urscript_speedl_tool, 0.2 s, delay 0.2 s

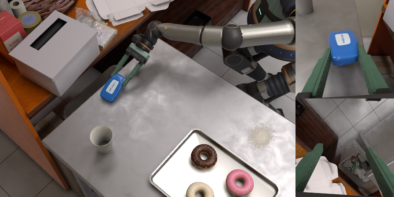R 207 1027 1247, 0 100 0, 6 0 -100, 80. L -153 1188 862, -61 41 -67, -77 -11 63, 46. Camera 1225, -3 84 54, 100 4 0

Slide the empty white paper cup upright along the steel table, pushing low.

speedl(in_tool([0.000, 0.001, 0.000, 0.00, 0.00, 0.00]), a=5) # right
rq_move(0) # right
speedl(in_tool([-0.013, -0.001, 0.007, 0.00, 0.00, 0.00]), a=5) # left
rq_move(139) # left
